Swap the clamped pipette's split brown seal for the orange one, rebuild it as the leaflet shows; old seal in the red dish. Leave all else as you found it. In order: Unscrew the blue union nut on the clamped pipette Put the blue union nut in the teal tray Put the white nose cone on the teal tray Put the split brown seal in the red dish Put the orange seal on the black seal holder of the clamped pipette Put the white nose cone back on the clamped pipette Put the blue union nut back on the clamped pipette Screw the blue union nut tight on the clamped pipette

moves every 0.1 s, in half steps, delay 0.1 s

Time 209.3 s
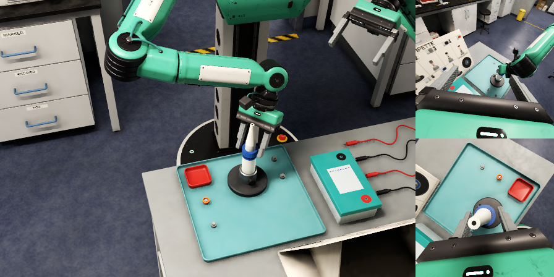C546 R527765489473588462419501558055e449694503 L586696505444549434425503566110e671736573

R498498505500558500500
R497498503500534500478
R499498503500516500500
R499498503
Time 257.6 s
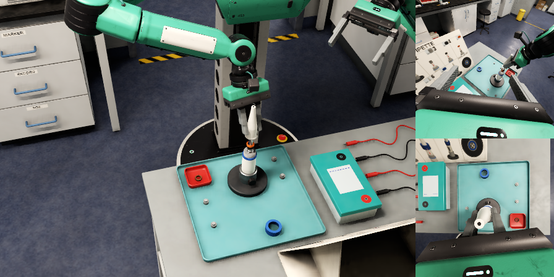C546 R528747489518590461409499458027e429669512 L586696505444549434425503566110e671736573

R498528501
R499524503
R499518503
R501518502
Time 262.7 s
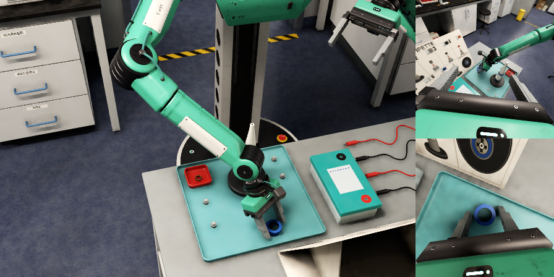C546 R544798449536588470436500424058e453700503 L586696505444549434425503566110e671736573

hold
hold
R501496502
R501488502
R499476503
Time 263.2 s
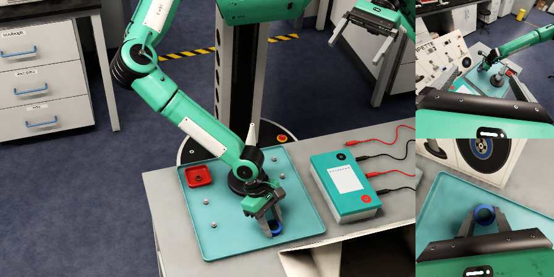C546 R544798448536588470436500424041e453700503 L586696505444549434425503566110e671736573

R499460503e497474497
R499452503
R499458503
R499472503
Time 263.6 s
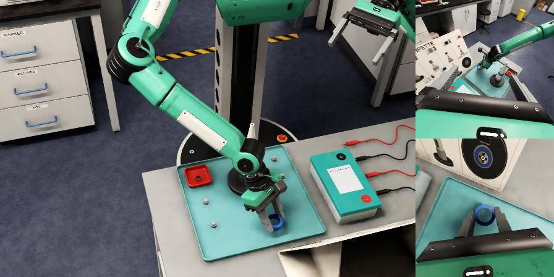C546 R544790448536588470435500424041e451695502 L586696505444549434425503566110e671737572

R499486503
hold
hold
R501486502500488500500
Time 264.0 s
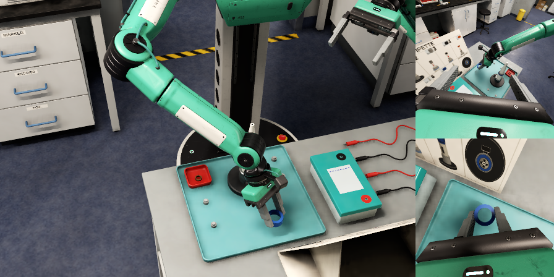C546 R544786448536588470436500424041e450693502 L586696505444549434425503566110e671737572

R501470502500474500500
R499452503500458500500
R500440506500442500500
R499434509499434498500
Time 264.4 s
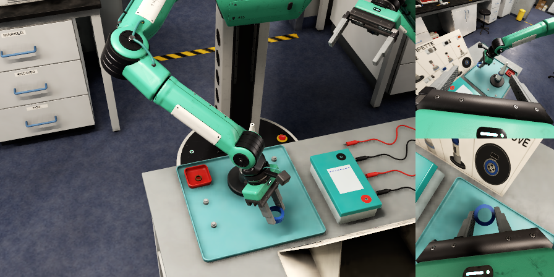C546 R544781448540589477451500413041e448692503 L586696505444549434425503566110e671737572

R498434511499432498500
R495436517500430500500
R494440524500432500500
R492442531500432500500
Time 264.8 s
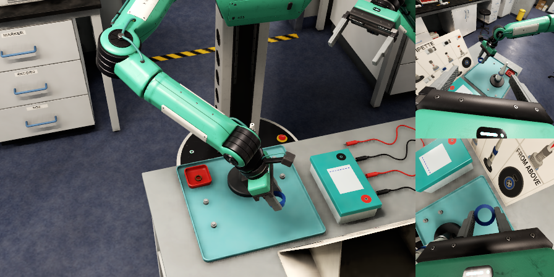C546 R543766450547588500501500400041e444692504 L586696505444549434425503566110e671737572

R488446536500432500500e517488494
R483450542500432500500e517486494
R482452549500432500500e515488495
R481454552501432502500e521484492
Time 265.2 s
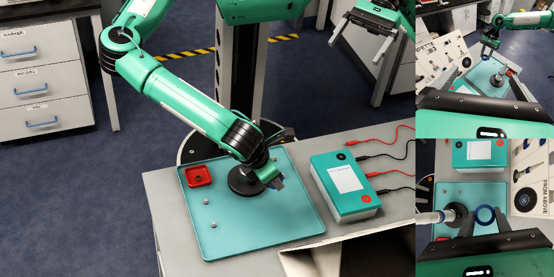C546 R541754458541588523550499414041e446690504 L586696505444549434425503566110e671736573

R479456552501432502500e523482492
R479456554500430500500e519480493
R479456554500432500500
R479456552499432503500
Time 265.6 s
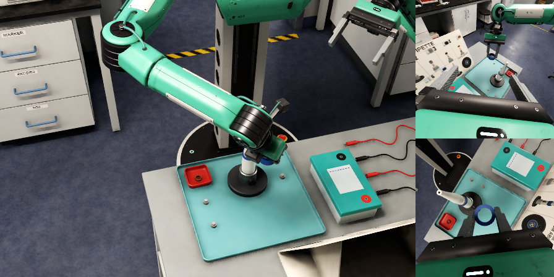C546 R536745469524588541587499451041e448686503 L586696505444549434425503566110e671736573

R477456553499430503500
R477456553501432502500
R479458552500434500500
R481464547498432501500e520462497
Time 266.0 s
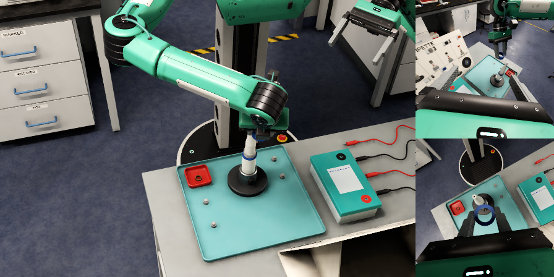C546 R531734482497588547600500507041e450680502 L586696505444549434425503566110e671736573

R482474543499432503500e526432501
R486494533501434502500e530444500
R491514522500438500500e528480496
R493524511500452500500
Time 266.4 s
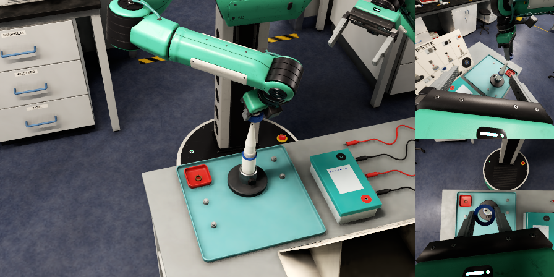C546 R527730489476588540586500551041e454670502 L586696505444549434425503566110e671736572

R495524504500468500500
R498512501500484500500
R499502503
hold
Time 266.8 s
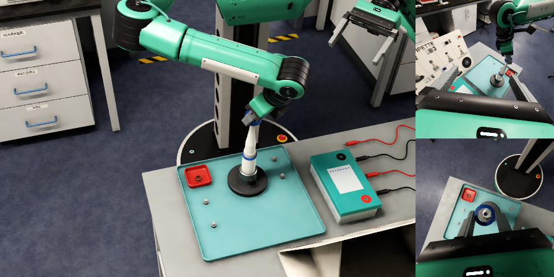C546 R527735490466588533569500572041e457671502 L586696505444549434425503566110e671736573

hold
R498516501
R498536501
R499556503497500499500
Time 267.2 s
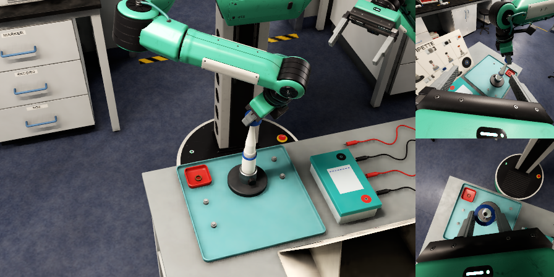C546 R527736490466588533569500572041e457672501 L586696505444549434425503566110e671736573

R499570503
R496568501e507534495
R498558501e511526496
R499550503
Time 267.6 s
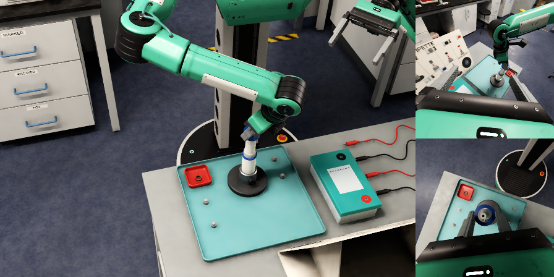C546 R526750490466588532569500572041e458679501 L586696505444549434425503566110e671736573

R499544504
R499538503
R500532500
R498524501
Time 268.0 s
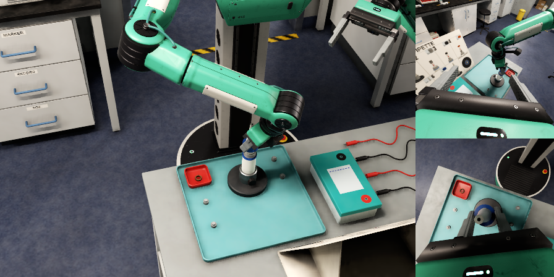C546 R527761491466588532569500572041e459684500 L586696505444549434425503566110e671736573

R499516503
R499506503
hold
hold
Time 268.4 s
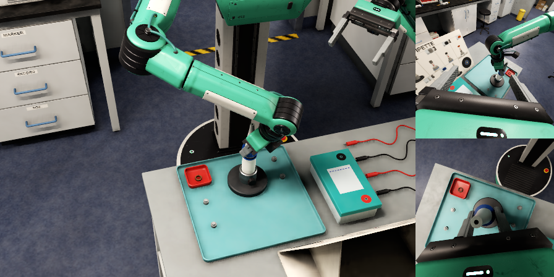C546 R526765490466588532569500572041e460686500 L586696505444549434425503566110e671736573

R501500502500512500500
R501500502500526500500
R501502504499548498500
R503502503499570498500e464508507
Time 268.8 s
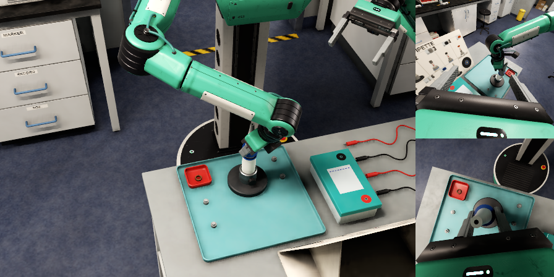C546 R527765491471588536579500562041e457688501 L586696505444549434425503566110e671736573

R503502503500586500500 Le498502501
R503502503500594500500
R505502502499598498500
R504502501499600498500
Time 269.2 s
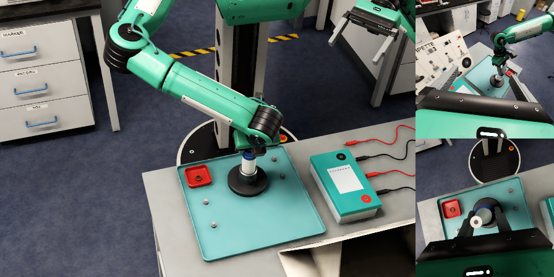C546 R527765491495589546600500509041e448687503 L586696505444549434425503566110e671736573

R504502499499598498500
R504502499499598498500
R504502499499598498500
R503502497499600498500e440484533
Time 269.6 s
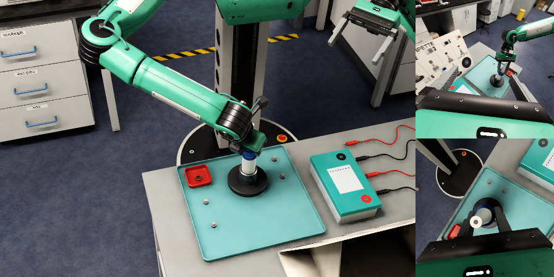C546 R528765491528589537579500439041e431689510 L586696505444549434425503566110e671737573

R501502497499594498500
R501502497500588500500
R501502497500582500500
R499502498500576500500
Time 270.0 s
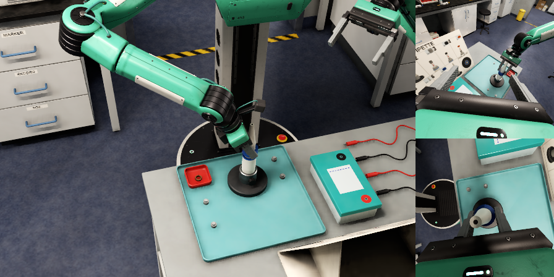C546 R529765490546588508519500402041e421684516 L586696505444549434425503566110e671737572

R499502498500574500500e495504504
R497502499500574500500
R497502499500576500500
R497502499500578500500
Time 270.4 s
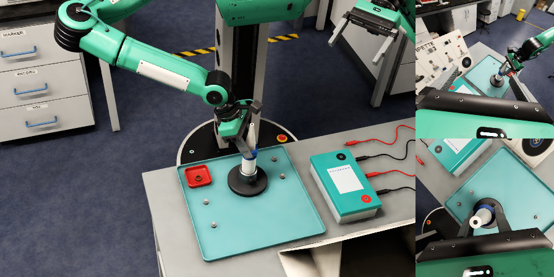C546 R529765490544588482462500407041e419684518 L586696505444549434425503566110e671737572

R497502499500586500500
R496502499500594500500
R496502499500598500500e563530462
R496502499500598500500
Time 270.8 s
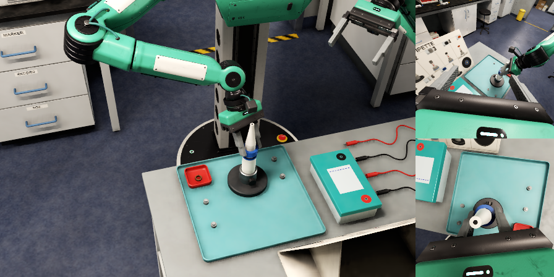C546 R528764489524588459414500449041e425691514 L586696505444549434425503566110e671737572

R496502501500600500500e580528462
R494502502502600499500
R494502502502598499500
R495502504500596500500
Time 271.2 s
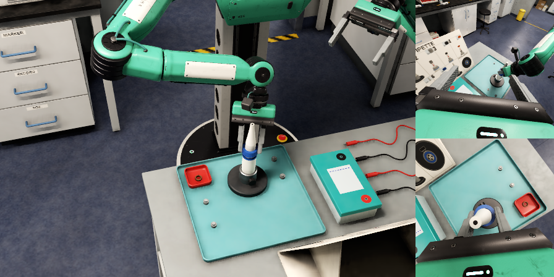C546 R527764489490588454402500522041e442697506 L586696505444549434425503566110e671736573

R497502503499588498500e557520486
R498502505499572498500e546486485
R499502504500550500500e532478488
R499502503500530500514
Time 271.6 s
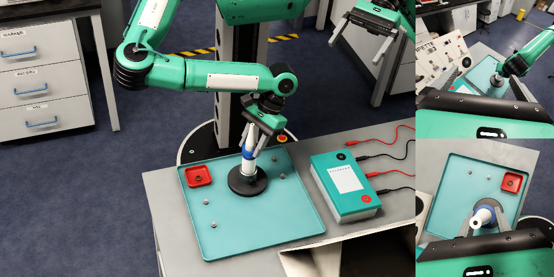C546 R527764489464588469436500577041e454700502 L586696505444549434425503566110e671737573

hold
R501500502499502498500
hold
hold
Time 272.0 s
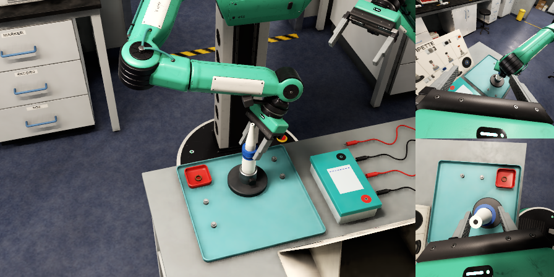C546 R527765489460588475447501585055e456699502 L586696505444549434425503566110e671737573

hold
R498498501
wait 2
R499498503500490500500
R498498501500476500500
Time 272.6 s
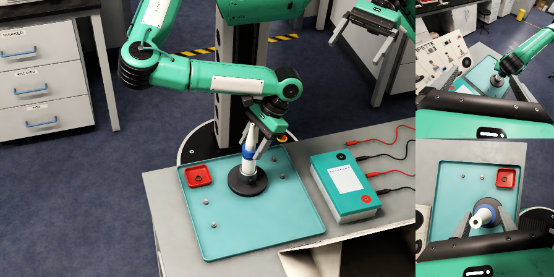C546 R527765489461588474447501585055e456699502 L586696505444549434425503566110e671737573

R500498500500456500500
R500500500500434500500e468476505
R500500500500416500500
R502498499500404500500e438468516
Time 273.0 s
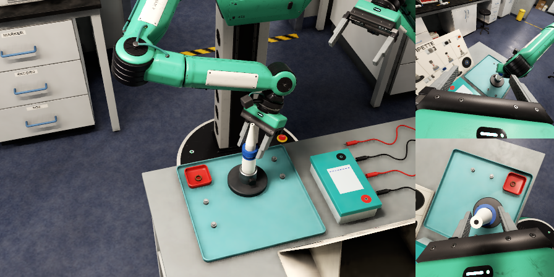C546 R527765489471588463422500562055e452696502 L586696505444549434425503566110e671736573

R503498501500400500500
R503496501500400500500e417470530
R503498501500398500500
R503498503502398499500e424472536
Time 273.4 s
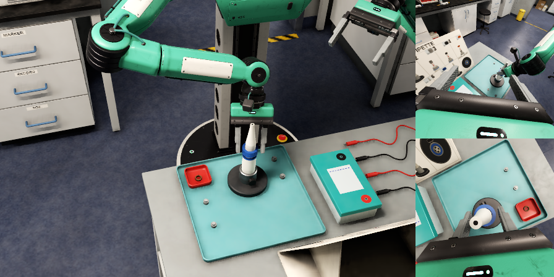C546 R528765489504588453400500491055e436689507 L586696505444549434425503566110e671737572

R504498505502400499500e438462535
R504498505499404498500e456452527
R501498504499414498500e481452518
R501496502501428497500
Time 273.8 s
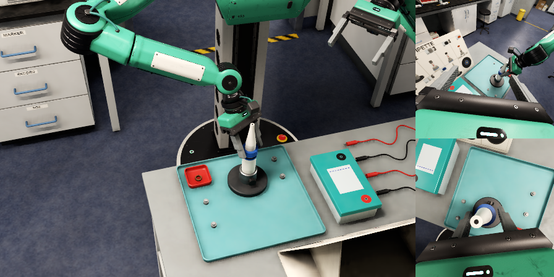C546 R529765490538588472442499419055e422678516 L586696505444549434425503566110e671737573

R501498502502434499500
R501496502500434500500
R501498504500434500500e494536500
R500500506500432500500e489570500 Le500498506
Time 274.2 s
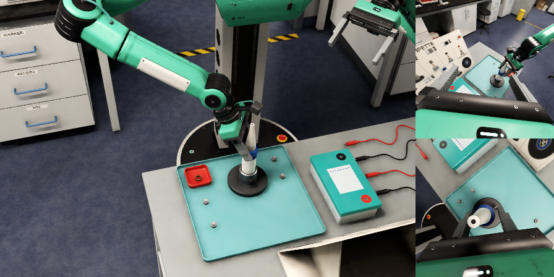C546 R529765490546588495489500401055e421678516 L586696505444549434425503566110e671737572

R496502508500422500500e501582496 Le500496506
R496500508500410500500
R498500507500402500500
R501496504499398498500
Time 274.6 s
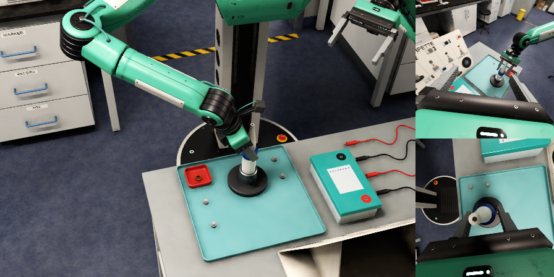C546 R528765491540588524550500413055e425690513 L585696505444549434425503566110e671736573

R500498506499396498500
R496498506498396501500
R495498504498398501500e584496463
R497498503500398500500 Le498502501
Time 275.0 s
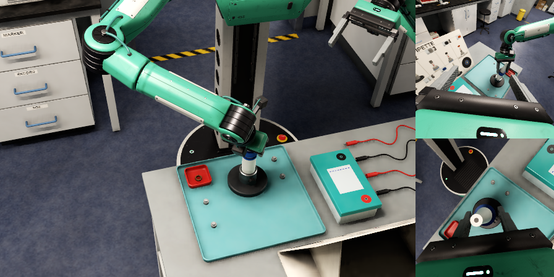C546 R527765491512588546597500475055e441692505 L586696505444549434425503566110e671737572

R496498501498406501500
R496498499498418501500e565484480
R494500502498440501500 Le500502500
R496496501500462500478
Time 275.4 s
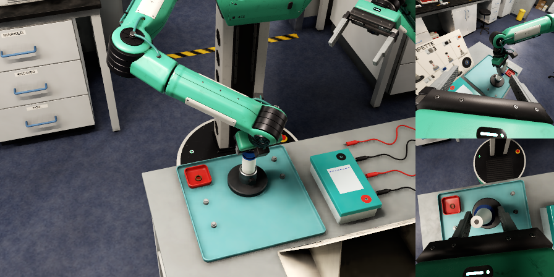C546 R527765491483588544593500536055e453689502 L586696505444549434425503566110e671737572

R498498501500478500500
hold
R498500501
hold
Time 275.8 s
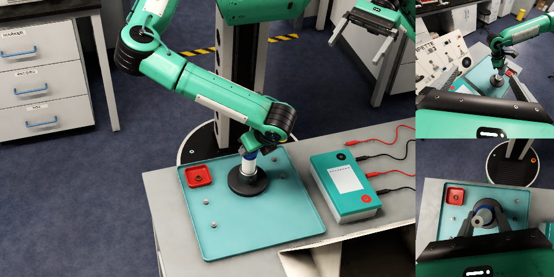C546 R527765491475588540584500554042e456688501 L586696505444549434425503566110e671736573

R498500501498508501500
R499500503498518501500
R501500502498536501500
R501500502498558501500
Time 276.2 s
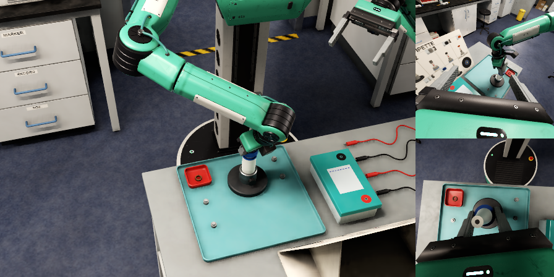C546 R527765491478588542588500548042e455688501 L586696505444549434425503566110e671736573

R501500502498578501500
R503500501501592502500
R503502501501600502500e430502525
R502502499501604502500
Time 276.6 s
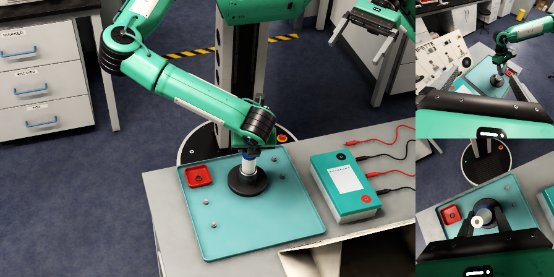C546 R527765491503588547600500494042e444690504 L586696505444549434425503566110e671736573

R502502499501604502500
R499502498501604502500
R499502498501600502500e441480532
R499502498501598502500 Le498502501
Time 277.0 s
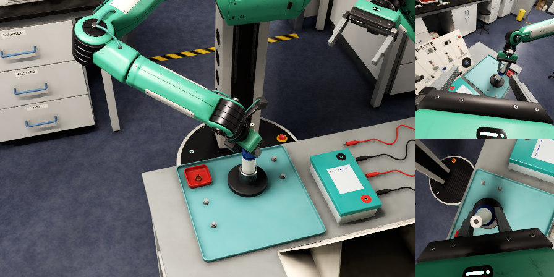C546 R528765491536588530566499425042e427690512 L586696505444549434425503566110e671736573

R497502497501590502500e469478520
R497502499501582502500
R496502499503578501500
R496504499503574501500e493506505 Le501502497
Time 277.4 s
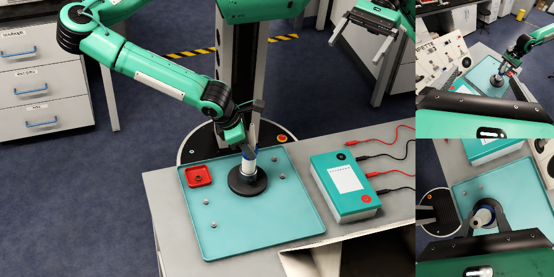C546 R529765490547588497495499400042e419683518 L586696505444549434425503566110e671736573

R494504500501572502500
R494504500502574499500
R494504500503580501500
R494504500501588502500
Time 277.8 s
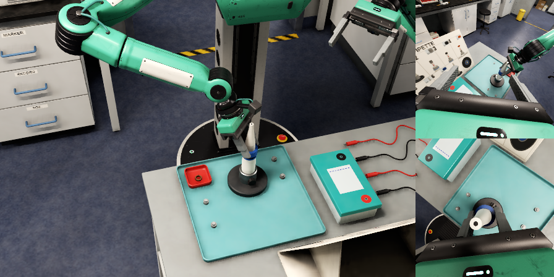C546 R529765489540588475448499415042e419686518 L586696505444549434425503566110e671736573

R494504500501596502500e556534467
R494504500501602502500
R492504503500604500500e581534460
R492504503500604500500e584532463
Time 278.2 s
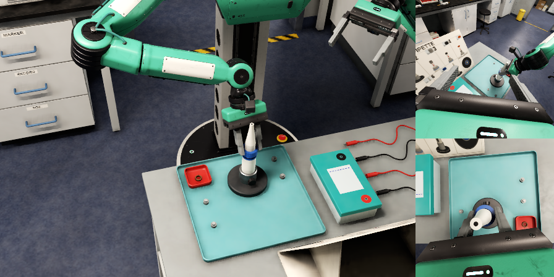C546 R528764489509588454402500480042e434695509 L586696505444549434425503566110e671736573

R493504505502604499500e585532469
R493504505500604500500e577536476
R494504507500594500500e565534485
R496504506500584500500e554502485
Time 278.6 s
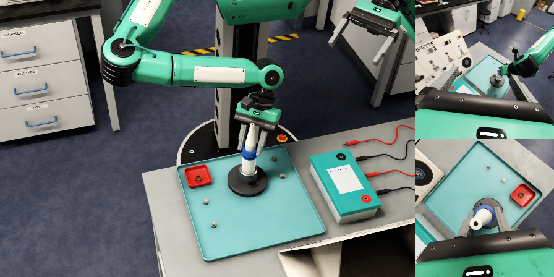C546 R527765488478588458412500547042e447700504 L586696505444549434425503566110e671736573

R496504506500564500500e544482486
R498504505500540500515
R498504505500522500514
hold
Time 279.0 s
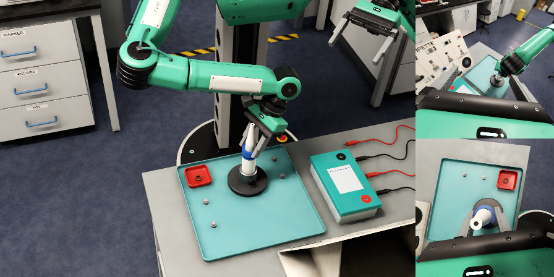C546 R526765489461588474444500583042e456700502 L586696505444549434425503566110e671736573

hold
hold
hold
hold
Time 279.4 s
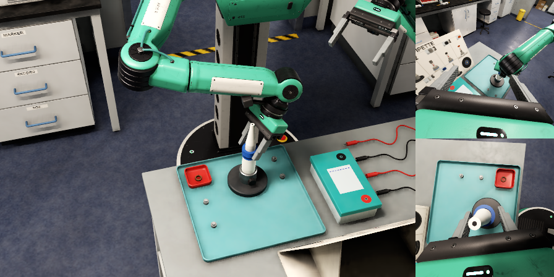C546 R526765489460588475447499585056e456700502 L586696505444549434425503566110e671736573

hold
R498498501499490498500
R500498500500476500500
R500498500500454500500e484480502
R500498500500434500500
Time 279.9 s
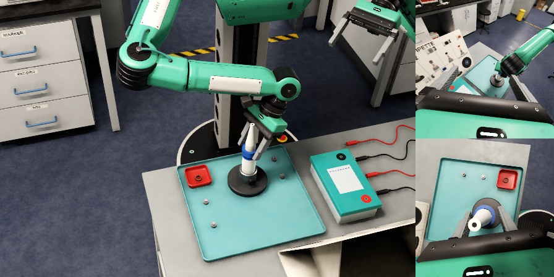C546 R526765489462588472440500580056e455700502 L586696505444549434425503566110e671736573

R502496499499416498500
R502498499499404498500e436468517
R502498499500400500500
R503498501500400500500e426470529
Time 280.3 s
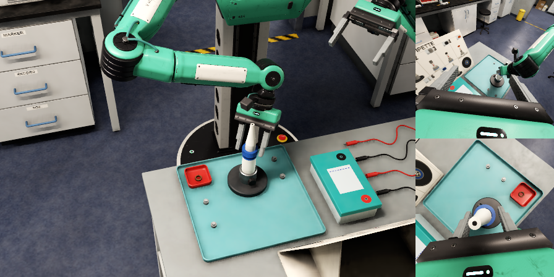C546 R527765489486588455404500529056e444693504 L586696505444549434425503566110e671736573

R503500503500398500500
R503498503499396498500e423470539
R503498503499400498500
R502498506500402500500e459454528
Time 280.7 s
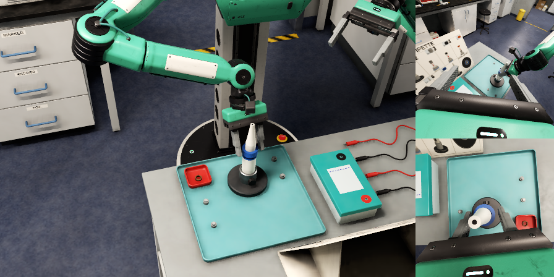C546 R528765489521588458412499453056e428686512 L586696505444549434425503566110e671736573

R501498504502414499500e480446516
R503496501501428497500
R501496502500434500500
R499498504500434500500
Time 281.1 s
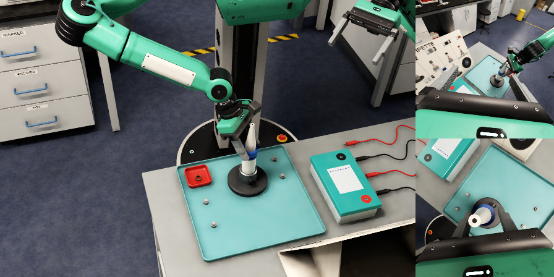C546 R528765490543588480459499409056e421677516 L586696505444549434425503566110e671736573

R501498504500434500500e501518497
R499500504500434500500e494554500
R498500505500426500500 Le500502500
R498498507500416500500e525544480
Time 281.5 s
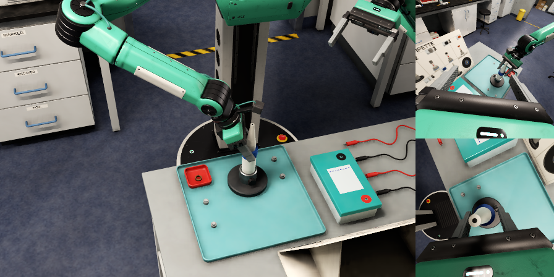C546 R528765490547588503509499400056e421680517 L586696505444549434425503566110e671737572

R500496506500408500500
R498500507500400500500
R499498504500398500500
R498500505500396500500e583504459
